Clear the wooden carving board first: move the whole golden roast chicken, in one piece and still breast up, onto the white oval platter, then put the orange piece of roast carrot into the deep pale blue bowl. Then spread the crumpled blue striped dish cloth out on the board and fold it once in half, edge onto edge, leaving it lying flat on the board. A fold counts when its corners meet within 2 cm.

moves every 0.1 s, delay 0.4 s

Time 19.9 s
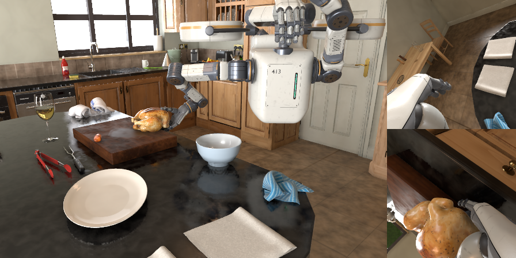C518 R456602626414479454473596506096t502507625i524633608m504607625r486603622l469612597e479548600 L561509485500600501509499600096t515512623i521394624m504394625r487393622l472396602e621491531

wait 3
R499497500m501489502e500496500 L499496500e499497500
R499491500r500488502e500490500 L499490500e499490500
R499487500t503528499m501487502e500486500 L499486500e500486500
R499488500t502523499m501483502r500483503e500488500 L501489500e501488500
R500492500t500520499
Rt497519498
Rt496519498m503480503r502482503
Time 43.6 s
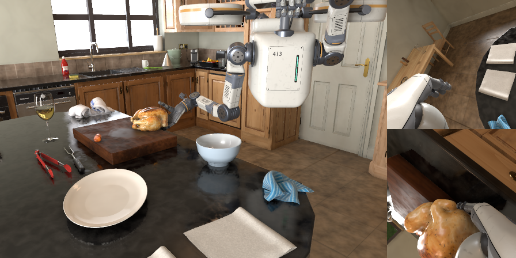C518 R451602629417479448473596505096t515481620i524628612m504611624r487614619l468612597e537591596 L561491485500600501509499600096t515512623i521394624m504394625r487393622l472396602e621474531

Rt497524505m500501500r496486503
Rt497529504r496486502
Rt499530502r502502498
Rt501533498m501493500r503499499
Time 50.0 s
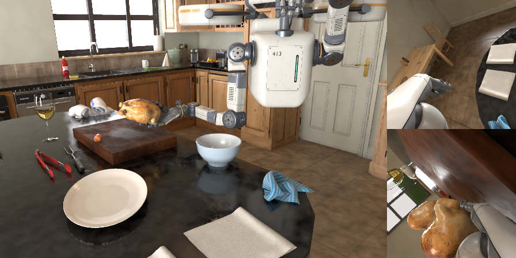C518 R445586592431443455443581485092t510514626i523630610m502612624r482607621l468612597e540592565 L561491485500600501509499600096t515512623i521394624m504394625r487393622l472396602e621474531

R492495452499494502500t497524496i499498501e498488475
R494496451499493502500i498499501r501480503e497487476
R496497452499493501500i498499501e495485475
R496497452498492501500i500499501e497486480
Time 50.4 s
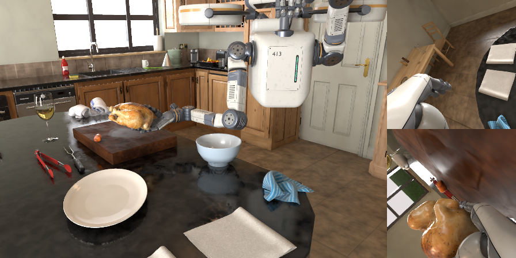C518 R440585572432443454443581484092t510514626i525630611m502612624r483607621l468612597e538586550 L561491485500600501509499600096t515512623i521394624m504394625r487393622l472396602e621473531

R497497452498492501500e499488484
R498498452499492501500t498525496i502500500e496484481
R499499451499492501500i502502498e495484482
R498500452498492501500i502504497e497489488
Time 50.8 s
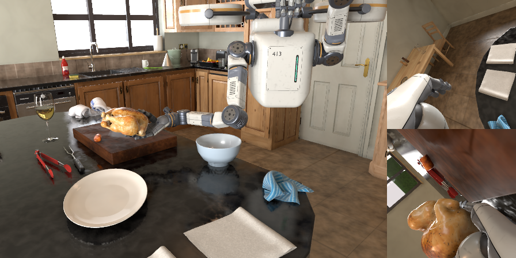C518 R438585551437443447444580479091t510514626i523629611m502611624r482607621l468612597e537580540 L561492485500600501509499600096t515512623i521394624m504394625r487393622l472396602e621474531

R499503454499492501500i500505496e498494493
R500504456500491500500i499505496e497495495
R500505458501490499500i498501499m503480503
R500506458501490499500i499496503
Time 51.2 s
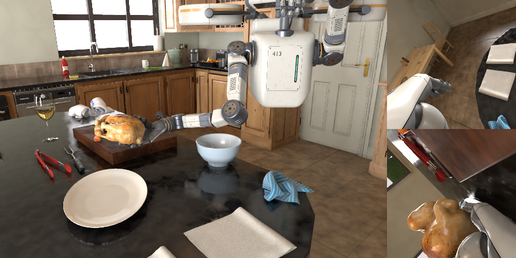C518 R437585529444443440447580473092t509514626i525630611m502611624r482607621l468612597e536574533 L561491485500600501509499600096t515512623i521394624m504394625r487393622l472396602e621474531

R501508458501491499500t499525496i499495504
R501509458501491499500i500497502
R501510460501491499500t499526496i500501499
R500509463500491499500i500504497
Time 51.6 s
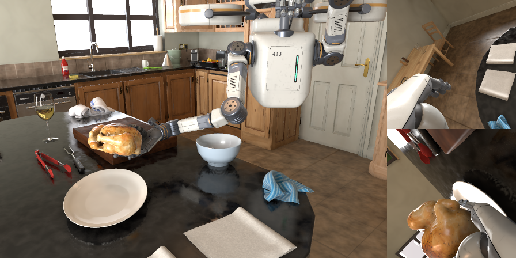C518 R437589510452445431453582468093t509514626i524633608m502611624r482607621l468612597e535573532 L561492485500600501509499600096t515512623i521394624m504394625r487393622l472396602e621474531

R499508469502493498500i500505496
R498506480505497497500i499505496
R497505487507499496500i499501499
R496505489508500495500i500496503m503480503
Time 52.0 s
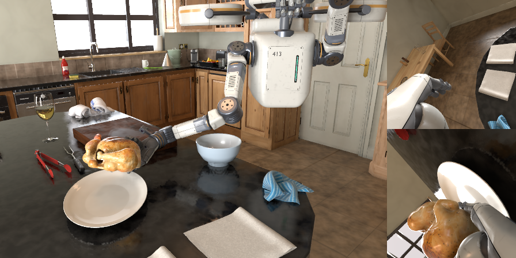C518 R437595491461449424459584464092t509513626i524630611m502611624r482607621l468612597e530573533 L561492484500600501509499600096t515512623i521394624m504394625r487393622l472396602e621474531

R496505489508500495500t499525496i500495504
R496505489508500495500i501497502
R496503490508500495500t499526496i501501499
R496500492508500495500i500504497
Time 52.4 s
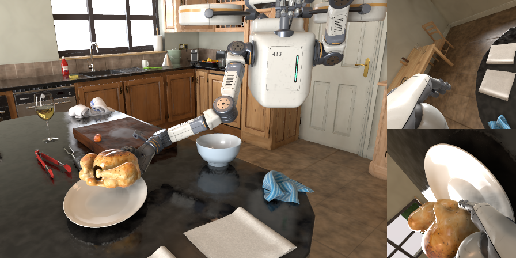C518 R436600482462459417466590472093t509514626i524633608m502611624r482607620l468612597e527571532 L561492484500600501509499600096t515512623i521394624m504394625r487393622l472396602e621474531

R497498493508500495500t500526496i499505496e495488492
R497498493508500495500m502480503
R498499493508500495500i498505496
R498499492508500495500i497504496
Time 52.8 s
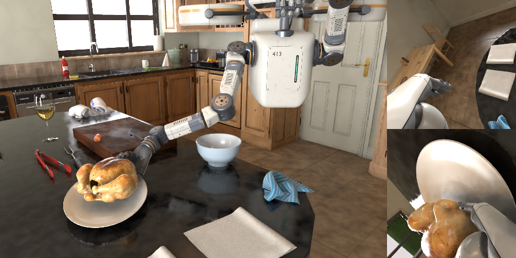C518 R434603478459475412473595485092t509514626i525630611m502611624r482607621l468612597e525568530 L561492484500600501509499600096t515512623i521394624m504394625r487393622l472396602e621474531

R498499494505500497500t498525496i496505496
Ri495505496m504479503
R501500499499499499500t498525496
Rt497525496
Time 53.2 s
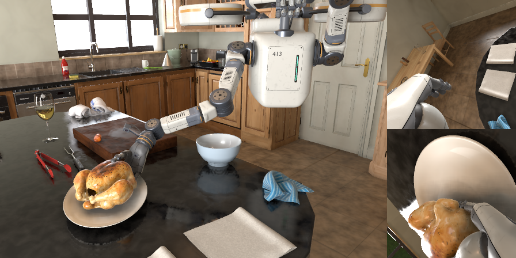C518 R432604474457493410481598502091t511515626i525628612m501612624r482607621l468612597e523562527 L561491485500600501509499600096t515512623i521394624m504394625r487393622l472396602e621474531

Ri496505496
Rt495519498m500509498r499508497l498504497
Rt501486500m500514496r497513495l498505496
Rt509476498m500514495r496513494l498505496
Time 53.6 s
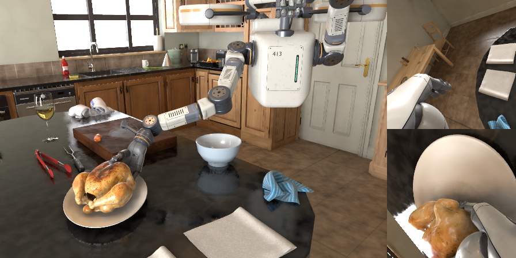C518 R431604474458497409482598505090t511515626i524627613m501612624r482607621l468612597e522561527 L561491485500600501509499600096t515512623i521394624m504394625r487393622l472396602e621474531

Rt511465495i497503497m500513494r495512493l498503497
Rt509478495i499504497m500509496r496512493l498503497
Rt501495498i501505496r499509494l499503496
Rt499505501i502505496m499505498r501506497
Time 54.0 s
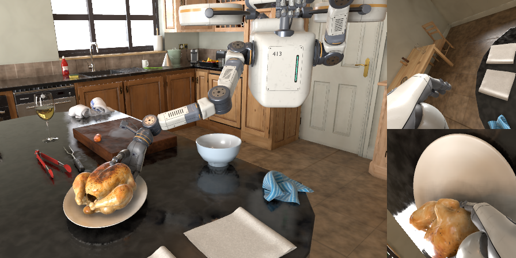C518 R431603474458496409482598504096t508512627i523630611m501622622r480617617l466616594e522562527 L561491485500600501509499600096t515512623i521394624m504394625r487393622l472396602e621474531

Rt497507502i503503497m499505498r502506496l500502498
Ri503501499m497505498r502506497l499503496
Ri503497502m496506497r502506496
Ri502493506m496507496r501506496l499503496
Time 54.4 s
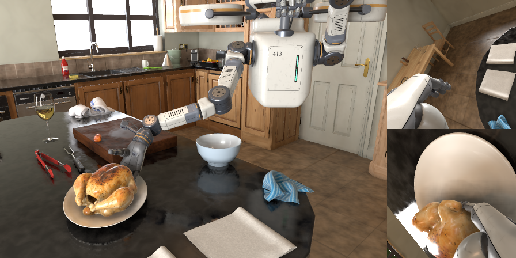C518 R432603474458494409482598502096t518487623i523632609m502630619r477627612l465618591e522562527 L561491485500600501509499600096t515512623i521394624m504394625r487393622l472396602e621474531

Ri501493506m495508494r500506496
Ri499494505m494508493r499506496l500502498
Ri496489508m495507494r499506495l500501500
R502503502i494491505m497508493r499506495l500499501
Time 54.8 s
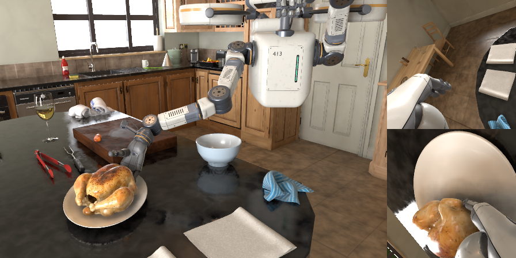C518 R432603474458494409483598502096t515493624i526632609m502630620r479627612l465620590e522561527 L561491485500600501509499600096t515512623i521394624m504394625r487393622l472396602e621474531

R506501509i493493504m499510493r499506494l501497503
R509498516m502511493
R511495521i499499501m505508496r498505496
R511492522i505499501m507505498r499502500
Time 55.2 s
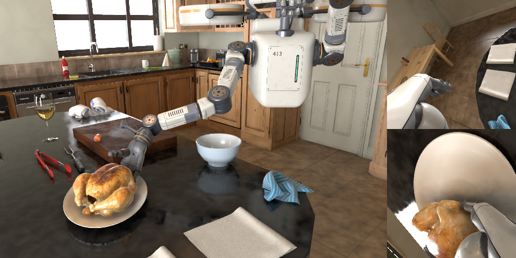C518 R431603474458494410483598502096t515493624i524628612m499630618r478627612l465620589e522562527 L561491485500600501509499600096t515512623i521394624m504394625r487393622l472396602e621474531

R511486522i509497503m506501501r500496505
R510480523i509497503m503494505
R512474524i505499501m498490507r501496503
R512473525t500493498i499501499m497494504r504499500
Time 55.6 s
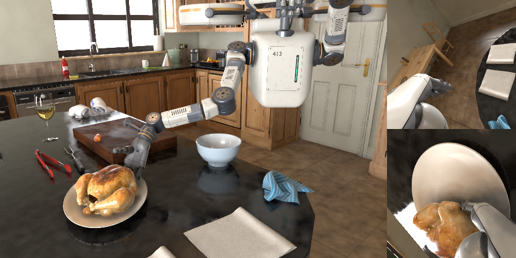C518 R436601480458495409483599502096t515493624i519629611m502636615r477632607l465618592e528563525 L561491485500600501509499600096t515512623i521394624m504394625r487393622l472396602e621474531

R510477520t500488496i496503498m498499500r505501499
R507484514t500486495m500502498r505501499
R504492507500500501500t500489496i498504497r504501500
Rt500493497i499501499m501502499
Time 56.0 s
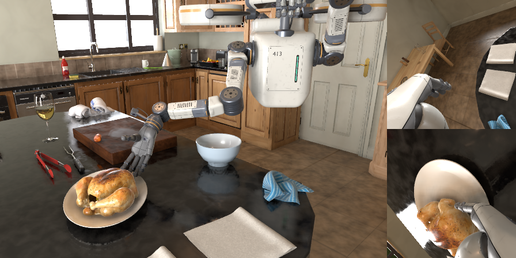C518 R441590492458495409483598503096t515492624i528625614m504630620r478627612l465618592e534561523 L561491485500600501509499600096t515512623i521394624m504394625r487393622l472396602e621474531

hold
Rt500494497i500502499
hold
Rt500499500i500499501m500498501r500496502
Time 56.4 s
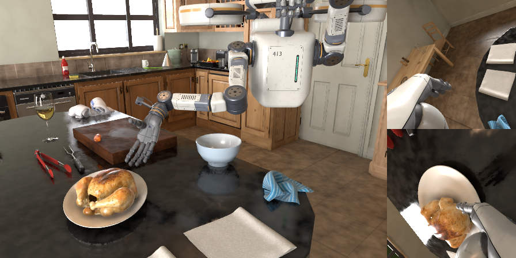C518 R443586496458495410482598503096t516481621i524627613m504632618r484629611l466618592e536561522 L561491485500600501509499600096t515512623i521394624m504394625r487393622l472396602e621474531

Rt500505502i500489507m501490504r501470510l502487509
Rt499509504i500481511m502482507r504426494l507453513
Rt499508503i500483509m502477506r505419461l512427490
Rt499507503i500488506m501483504r504447446l511438463
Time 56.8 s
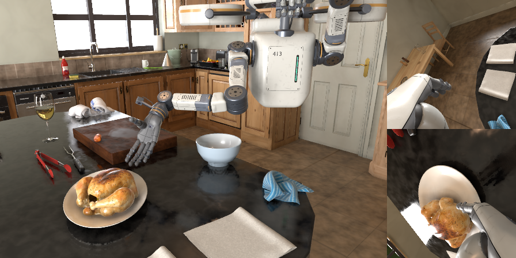C518 R443586496458495409482598503096t516476618i524628612m504633618r485628612l466618592e536561522 L561491485500600501509499600096t515512623i521394624m504394625r487393622l472396602e621474531

Rr502483460l505469458
Rm500497500r501499485l502493477
Rr500500496
Rl501500498
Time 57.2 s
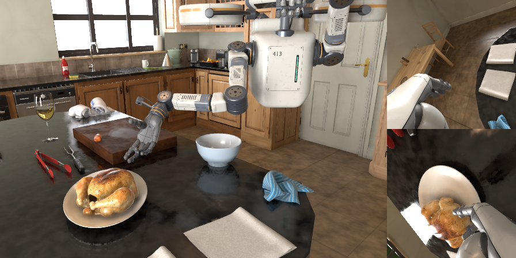C518 R443586496458495409482598503096t515485622i524609623m506612625r489546593l476555597e536561522 L561491485500600501509499600096t515512623i521394624m504394625r487393622l472396602e621474531

Rl500500498 Lr500504501
Li501500500m501500500r500524499l501512505
Rl500500498 Li502500500m502500500r501558481l504543504
Lr502560455l507563481
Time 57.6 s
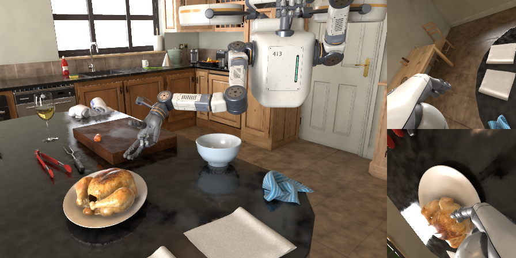C518 R443586496458495410482598503096t515488623i524606624m506606625r490540566l479539562e536561522 L561491485500600501509499600096t515512623i521394624m504394625r487394622l472396602e621474531

Rl500500498 Li502500500r503539450l506551456
Lr502511464l503523458
Ll500502475
Ll500499494
R499500501t500508501i500488501m500491500 L500501499t500492501i500511501m500508500r500500498l500499496
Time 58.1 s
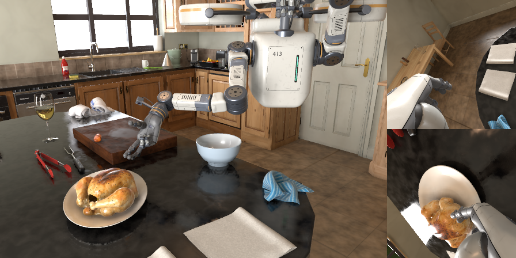C518 R443586496458495410482598503096t515488623i524606624m506606625r490540566l479539560e536561522 L561491485500600501509499600096t515512623i523395624m506394625r489459582l478459586e621474531

R496499503502499502500t500512501i500485501m500488500 L502506498t500488501i500515501m500512500
R492499507505498505500t500512501i500486500m500488500 L504513495500500499500t500486501i500513500m500512500
R487498513508496510500t500510501i500489500m500488500 L507523491501500498500t500488500i500511500m500512500
R481497520512494514500i500495500m500488500 L511534489502499497500t500487500i500512500m500512500
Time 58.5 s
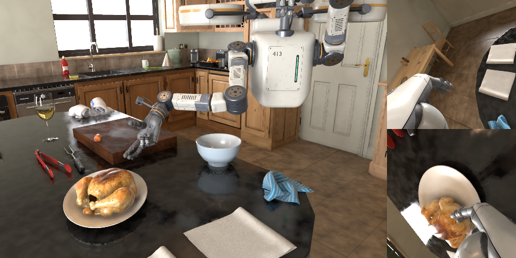C518 R443586496458495409482598503096t515488623i524605624m506606625r490540566l478539560e536561522 L561491485500600501509499600096t515512623i524395624m506394625r490460568l478462562e621474531

R476495526517492517500i500495500m500495500 L515547488502499496500t500487500i500513500m500512500
R473495531520490520500t500503498m500496500 L519555488501500496500t500488500i500512500m500512500e527514483
R472495533522489521500t500504499i500499500m500499500 L522560489501499497500t500489500i500511500m500512500e528515484
R472496534524488520500t500506500i500494500m500493499r500500499l501500499 L524561490501498497500t500491500i500505500m500511500e527517485
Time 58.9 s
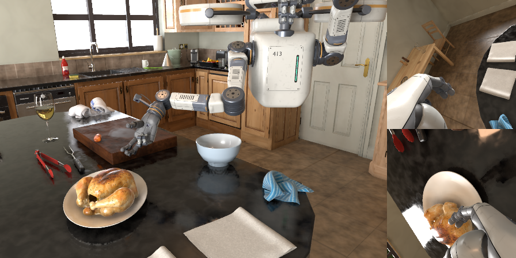C518 R439586500462499407471595511071t515503626i524587625m506590625r490540566l478539560e531565526 L563499482502600502509498600069t515496624i524413625m506410625r490460567l478461560e626476526

R472499535525488518500t500504500i500499500m500499500r500500499l501500500 L525561491500498498500t500497500i500504500m500505500e526519486
R472501536525488517500t501512500i500494500m500495500r500500499l500500499 L526560493499498499500t500497500m500504500e525520488
R472502538526487516500t500501500i500503500m500502501r500500501l500500501 L527561496t500500499i500501500m500501500e526520490
R473503539527487515500 L528561498499499501500t501491498i499505499m500505498r500500498l501500498
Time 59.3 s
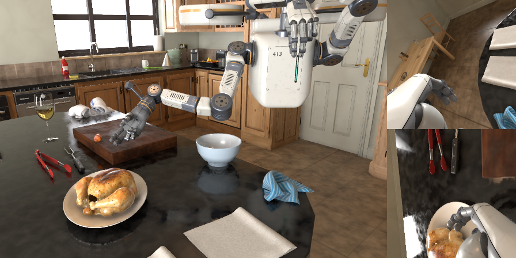C518 R426584516476524406439571534061t515508624i524583625m506583625r490540566l479539559e519572537 L574527477508600504507496600037t515480624i524429625m506427625r490460567l478461560e638483519

R474504539527487513500 L529559500499498502500t500499500i500501500m500501500r500500499l501500499
R475504539528486512500i500501500 L530559501499497503500t500491499i499505499m500504499r500499498l501500498
R477504539528486511500 L530557502498497504500t499502501i500498500m501499501r500499500l500500499e524526496
R478504539528486510500 L529553503498497504500r500500501l500500501e521526498
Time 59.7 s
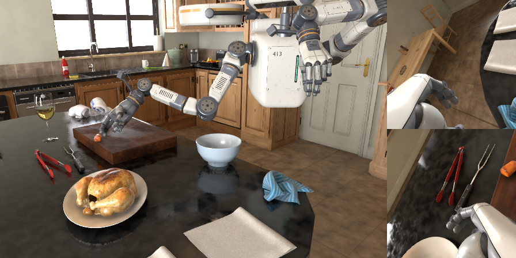C518 R414587532484555418417538541055t515512625i524582625m506582626r490540566l479539560e507575552 L586554475508600503505497600031t515477624i524431625m506431625r490460566l478461560e649492514

R478504539528486508500 L525544505499497503500e520522500
R480504537528486507500 L519533505499498502500m500499500
R481504536528485506500 L512521504500498501500
R483504534527486505500 L508513503500499501500
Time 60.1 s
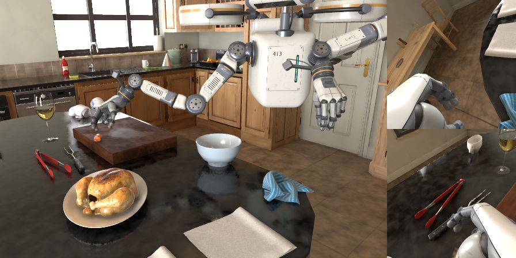C518 R405589548488580441406511533058t515511625i524583625m506583626r490540567l479539560e497573568 L597576475503600501501499600025t515473624i523433625m506432625r490459565l479461558e660504512

R486502529522488504500
R489501523517491503500 L501501500
R493500515512495502500
R496500508507497501500
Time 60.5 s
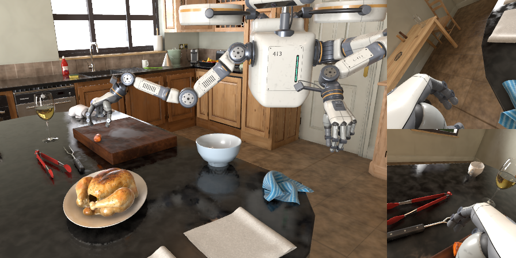C518 R396592566489597477401491512058t515511625i524583625m506583626r490540567l479539560e490567579 L604589477500600501498499600029t515475624i523431625m507431625r490460566l479461560e665511512

R499500503
L500500500
R500501500500500500500
hold
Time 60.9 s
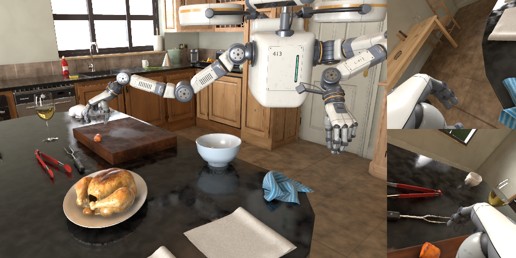C518 R392592576487599499401487496058t515511625i524583625m506583626r490540567l479539560e488563583 L605590478499600500498500600029t515475624i523431625m507431625r490460566l479461560e666511512

hold
R499508498
R498518497
R497524496500499499500
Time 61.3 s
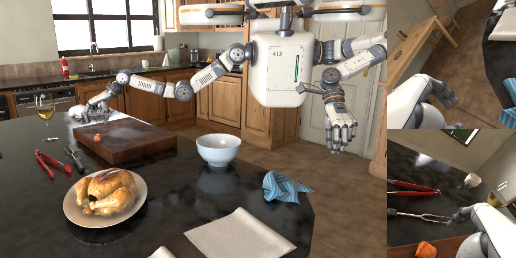C518 R392592576487599499401487496058t515511625i524583625m506583626r490540567l479539560e488563583 L605590478499600500498500600029t515475624i523431625m507431625r490460566l479461560e666511512

R497525496
R498523497
R499521499
R499518500500500500500
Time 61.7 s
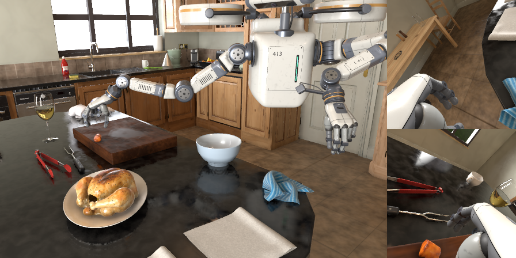C518 R391599575487599499401487495058t515510625i524583625m506583626r490540567l479539560e488564583 L605590478499600500498500600029t515475624i523431625m507431625r490460566l479461560e666511512

R500515500
R500509499
hold
R501503500
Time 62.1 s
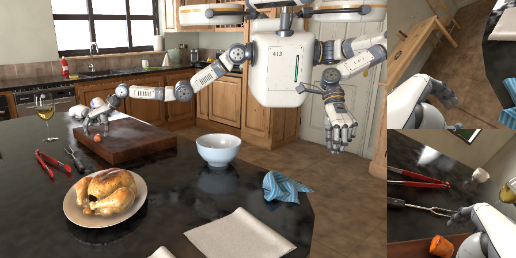C518 R391608575488599499401488495058t515510625i524583625m506583626r490540567l479539560e488563582 L605590478499600500498500600029t515475624i523431625m507431625r490460566l479461560e666511512

Rt501500500
hold
Rt501505500i500495500m500495500
hold
